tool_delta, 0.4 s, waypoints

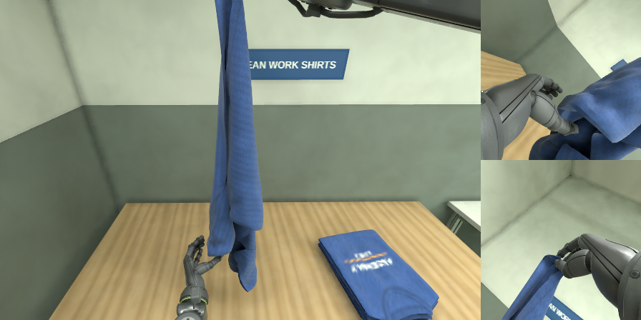R -11 -74 456, -39 43 82, -19 -90 39, 0, tips 16 44 100, 19 55 107, 3 45 102, -10 44 102, -24 45 92. L -81 510 433, 59 -11 80, 81 0 -59, 66, tips 13 -1 105, 18 -79 106, 3 -79 105, -10 -79 102, -23 -77 91. Base. Head 0 29. Camera 829, 0 48 88, 100 0 0

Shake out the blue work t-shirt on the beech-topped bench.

R500500500500500500500t503526480i497470486m501496497r500500500l500501500 L508500502500500500499t500499500i500501500m500500500r500500500l499497499 B500500500 E500500
